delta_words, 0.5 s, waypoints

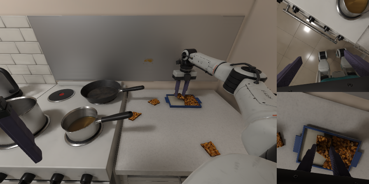R 277 400 616, 0 100 0, 100 0 10, 40. L -257 220 76, 0 100 0, 78 0 63, 128. Base. Head -39 32. Camera 448, 0 53 85, 100 0 0

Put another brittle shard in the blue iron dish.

R down 2 away 2 tipaway 0 close 3 L near 1 B500500500
